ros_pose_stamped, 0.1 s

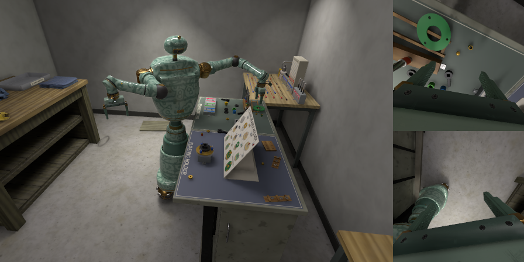R 320 -477 224, 0 0 -100, 0 -100 0, 110. L 279 650 138, -1 0 -100, 94 -34 0, 101. Base. Camera 1616 -491 849, -78 34 -52, 39 92 1
right_pose: {position: {x: 0.3202, y: -0.4768, z: 0.2239}, orientation: {x: -1.000, y: 0.000, z: 0.000, w: 0.000}}
right_gripper: {position: 0.1100}
left_pose: {position: {x: 0.2792, y: 0.6496, z: 0.1382}, orientation: {x: 0.817, y: 0.577, z: -0.004, w: 0.000}}
left_gripper: {position: 0.1011}
base: {forward: 0.0000, left: 0.0000, turn_left: 0.000}

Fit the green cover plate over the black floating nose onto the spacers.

right_pose: {position: {x: 0.3203, y: -0.4766, z: 0.2240}, orientation: {x: -1.000, y: 0.000, z: 0.000, w: 0.000}}
left_pose: {position: {x: 0.2519, y: 0.6866, z: 0.1127}, orientation: {x: 0.820, y: 0.573, z: -0.004, w: 0.000}}
left_gripper: {position: 0.1100}
base: {forward: -0.0001, left: 0.0001, turn_left: 0.000}
